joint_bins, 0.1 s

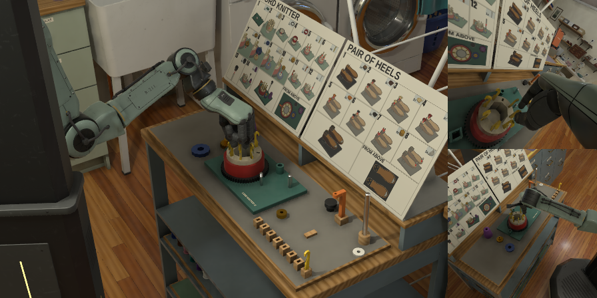R joints 47 7 97 -37 -86 64, 336 -446 146, -2 -7 -100, -41 -91 7, 2, tips 19 41 149, 21 72 151, 8 53 85, -14 49 78. Torso joints 786. Base. Camera -1246 -460 1202, 83 3 -56, 0 -100 -5

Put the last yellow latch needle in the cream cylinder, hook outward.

128 129 130 128 125 126 4 128 128 128 128 128 128 128 128 128 128 128 128 128 128 128 128
